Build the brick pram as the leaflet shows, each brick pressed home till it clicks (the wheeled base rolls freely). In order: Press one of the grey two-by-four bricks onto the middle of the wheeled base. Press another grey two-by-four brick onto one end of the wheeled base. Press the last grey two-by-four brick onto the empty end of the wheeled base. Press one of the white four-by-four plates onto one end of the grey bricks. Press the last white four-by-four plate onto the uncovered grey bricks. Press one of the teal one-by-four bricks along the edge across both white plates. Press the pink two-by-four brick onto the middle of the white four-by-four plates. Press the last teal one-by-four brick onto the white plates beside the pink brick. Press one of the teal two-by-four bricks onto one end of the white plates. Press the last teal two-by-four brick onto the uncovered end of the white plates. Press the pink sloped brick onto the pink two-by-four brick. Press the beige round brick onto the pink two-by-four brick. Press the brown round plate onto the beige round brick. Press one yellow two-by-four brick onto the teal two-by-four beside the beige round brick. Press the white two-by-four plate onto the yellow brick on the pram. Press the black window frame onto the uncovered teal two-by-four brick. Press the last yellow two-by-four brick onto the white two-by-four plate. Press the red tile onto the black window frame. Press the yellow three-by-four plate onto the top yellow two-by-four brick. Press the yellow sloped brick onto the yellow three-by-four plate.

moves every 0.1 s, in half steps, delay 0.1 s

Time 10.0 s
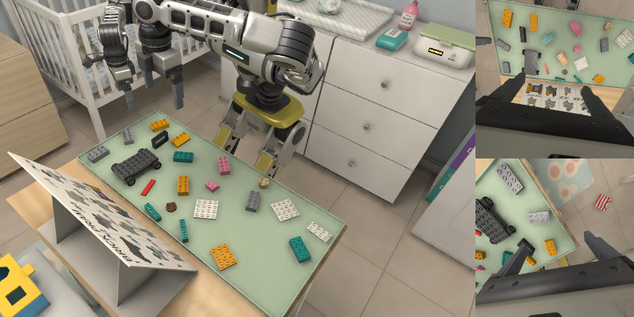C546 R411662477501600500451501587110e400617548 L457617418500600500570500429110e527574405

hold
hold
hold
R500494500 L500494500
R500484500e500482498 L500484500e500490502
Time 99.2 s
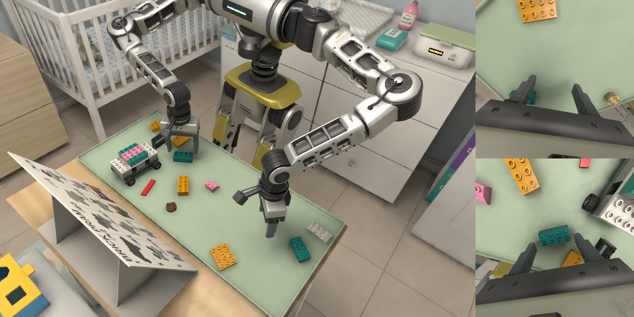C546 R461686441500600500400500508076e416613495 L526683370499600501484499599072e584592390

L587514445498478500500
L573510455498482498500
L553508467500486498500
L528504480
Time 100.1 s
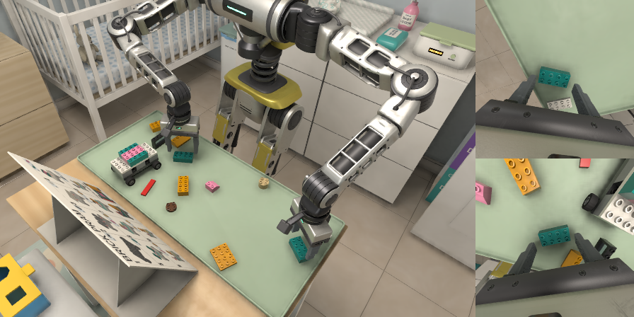C546 R461686441500600500400500508076e416613495 L546686358500600500468500595072e594592396

R498536496
R500522498
hold
R500502500
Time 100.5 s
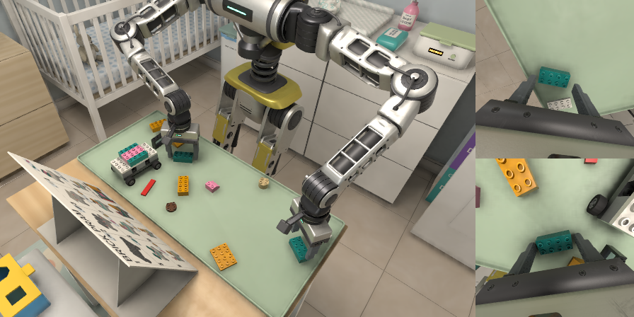C546 R460693440500600500400500508076e418616494 L546686358500600500468500595072e594592396

hold
hold
R500500500500500500477
hold
hold
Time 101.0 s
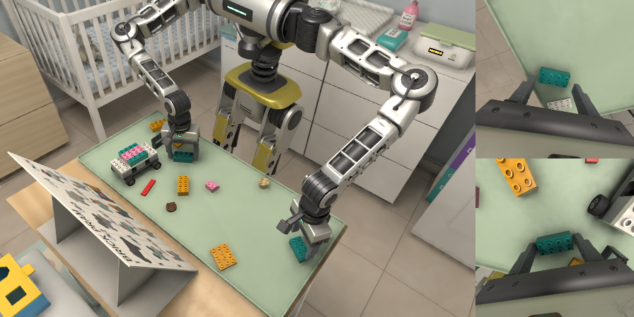C546 R461693440500600500400500508064e418616494 L546686358500600500468500595072e594592396

hold
R498486500500502500500
R498458500500508500500
R488434494500518500500
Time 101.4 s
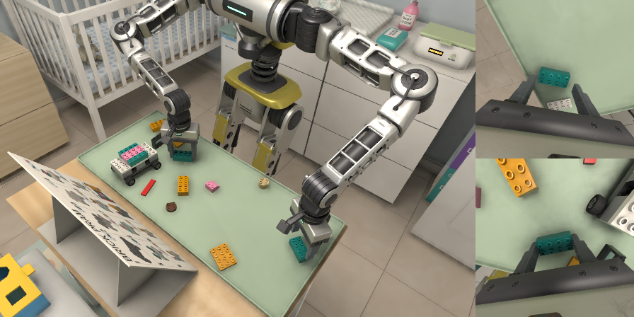C546 R460691440500600500400500510063e417616494 L546686358500600500468500595072e594592396

R472420488500524500500
R454422479500528500500
R438436473502530500500
R425452465502530500500
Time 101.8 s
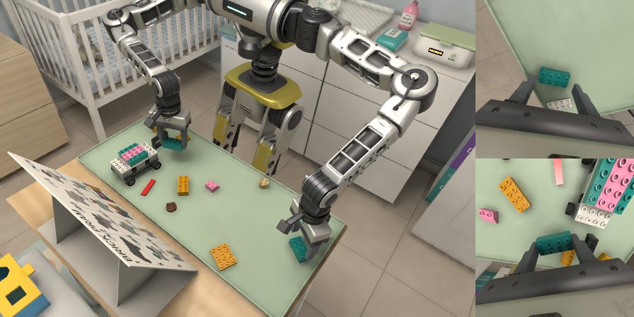C546 R453674437500600500404500529063e413608496 L546686358500600500468500595072e594592396

R417464461500528500500
R413472461500528500500
R413474461500530500500
R413476461498530502500
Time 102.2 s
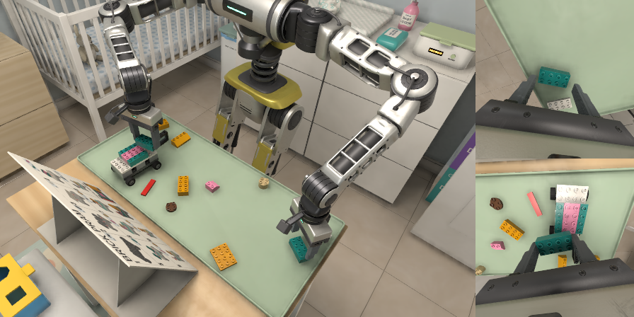C546 R434666428500600501413500549063e412603496 L546686358500600500468500595072e594592396

R413478461498528502500
R428494467500526500500
R454522479500520500500
R478534490500512502500
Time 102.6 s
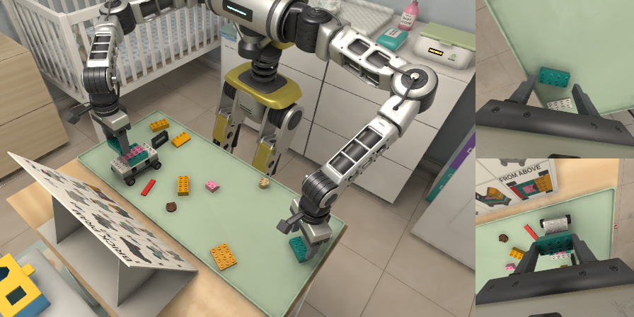C546 R418664419501600500425500567063e414600492 L546686358500600500468500595072e594592396

R492528496500506502500
R500518498
R500514500
R500510500
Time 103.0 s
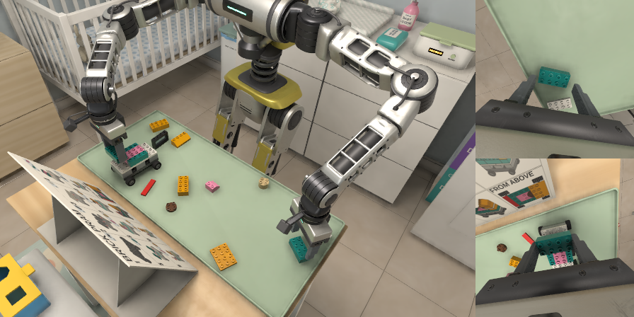C546 R416669419500600500428500570063e416603490 L546686358500600500468500595072e594592396

R500506500
R500504500
hold
hold
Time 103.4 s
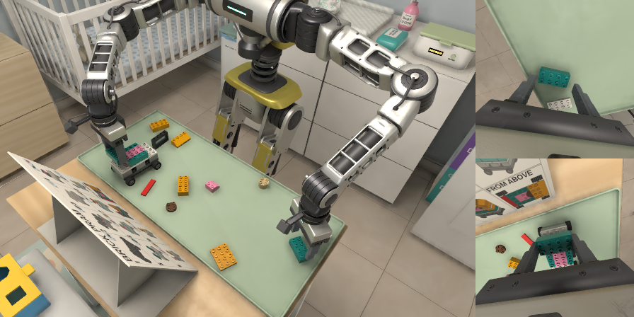C546 R416671419500600500428500570063e416604490 L546686358500600500468500595072e594592396

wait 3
R502508500
R502516500
R500520500
R500520500
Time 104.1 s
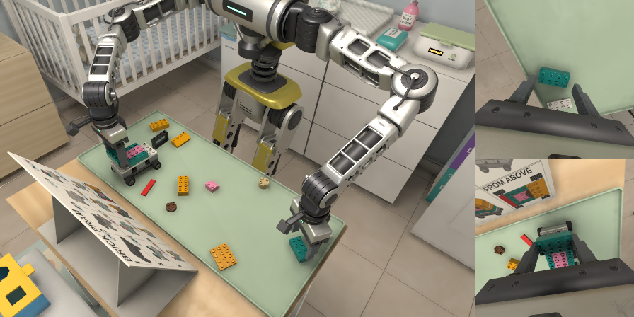C546 R416673419500600500428500570063e417605489 L546686358500600500468500595072e594592396

R502518500
R502512502
R500508502
R500508502
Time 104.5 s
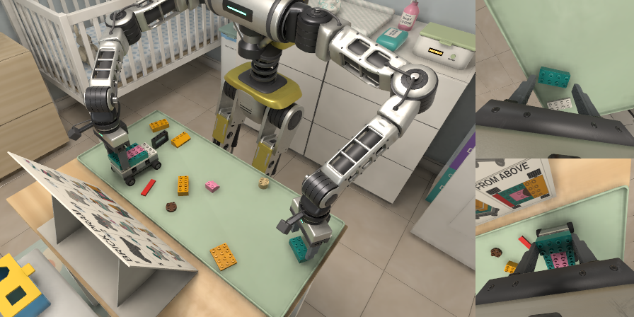C546 R416676419500600500428500570063e417606489 L546686358500600500468500595072e594592396

R502508500
R502508500
R500512500
R500518500
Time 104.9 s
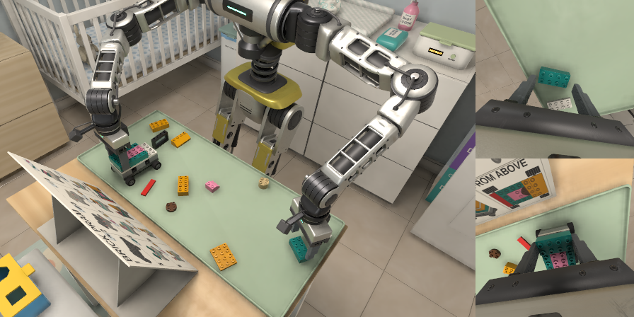C546 R416678419500600500428500570063e418607489 L546686358500600500468500595072e594592396

R500528502
R500532502
R502532502
R502536504
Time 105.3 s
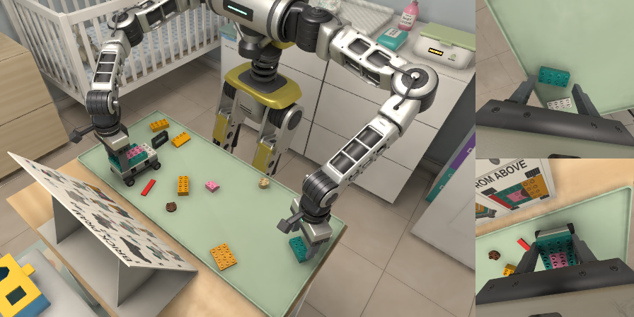C546 R416679418499600500428500570063e419608489 L546686358500600500468500595072e594592395

hold
hold
R504524506
R504514506
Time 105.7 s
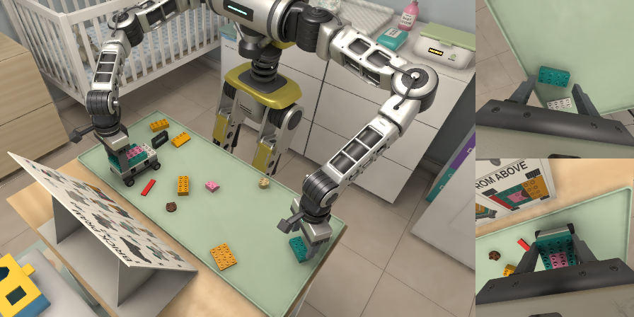C546 R416679418499600499428500570063e419608488 L546686358500600500468500595072e594592395

R502506504
R502502502
hold
hold
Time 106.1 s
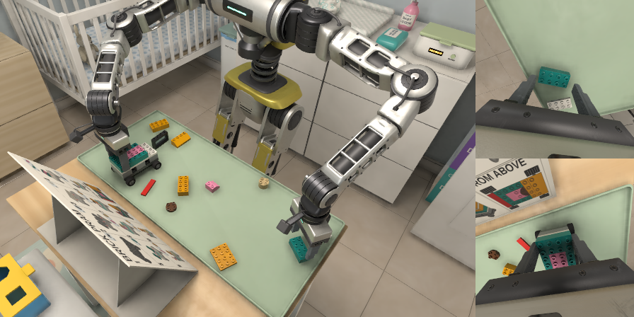C546 R416679419500600500428500570063e418608489 L546686358500600500468500595072e594592396

R500500500500500500513
hold
hold
hold
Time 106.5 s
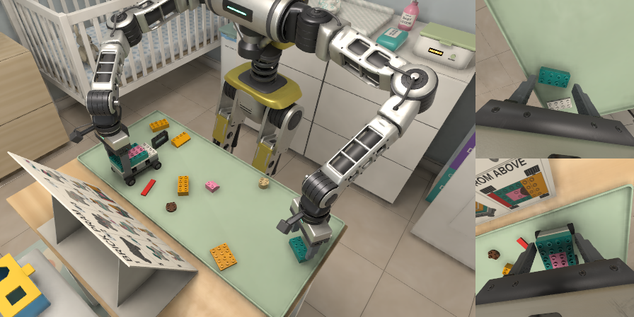C546 R416679419500600500428500570076e418608489 L546686358500600500468500595072e594592396

R500494500
R500470502500502500500
R498448510500508500500
R495450538500518500500
R491464570500528500500
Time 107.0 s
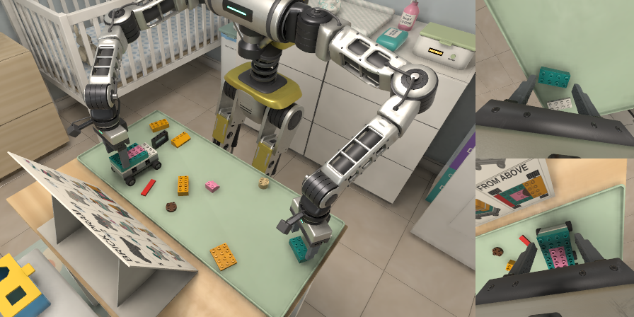C546 R416673420500600500430500571076e416605491 L546686358500600500468500595072e594592396

R487484590500532500500
R487500596500532498500
R488508600500532498500
R488508600500532500500
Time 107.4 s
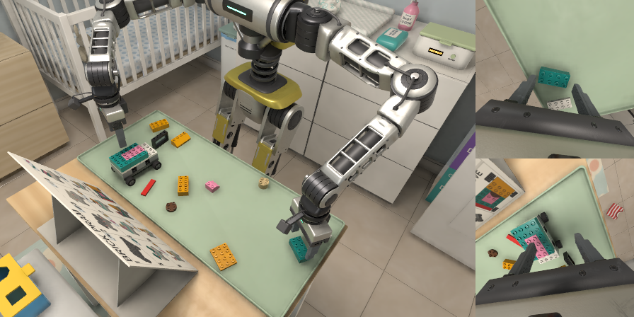C546 R413668438500600500448500585076e405602509 L546686358500600500468500595072e594592396

R486508600502532500500
R486508600502532498500
R486508600502534498500
R489506594500532500500
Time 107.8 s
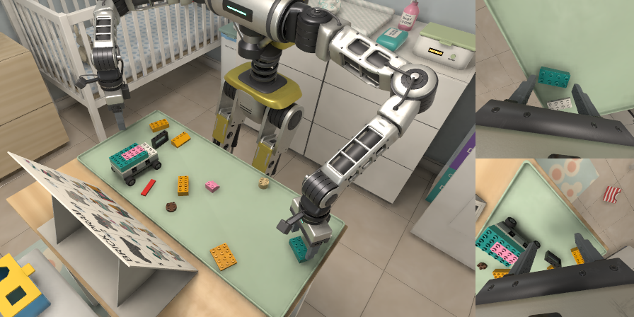C546 R410670460500600500471500596076e400602531 L546686358500600500468500595072e594592396

R491504578500524500500
R493504556502518500500
R496502528502510500500
hold
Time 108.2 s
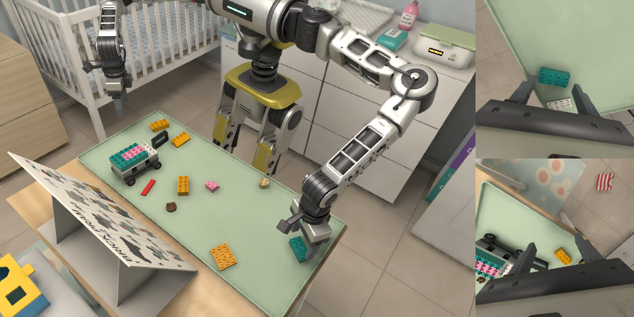C546 R407671477500600500490500600076e401601548 L546686358500600500468500595072e594592396

hold
L500500500500500500504
hold
hold
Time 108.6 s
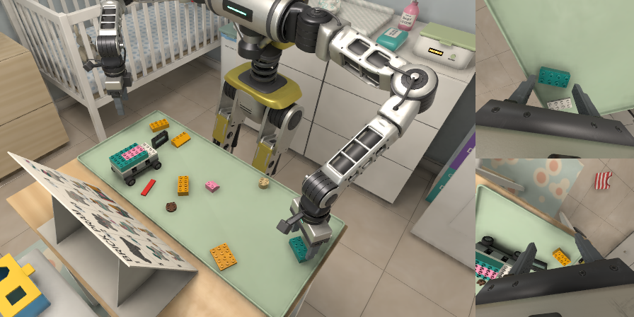C546 R407671478500600500492500600076e401601548 L546686358500600500468500595076e594592396

L500514498
L498534496e480500488
L498538496
R500502500 L500526498
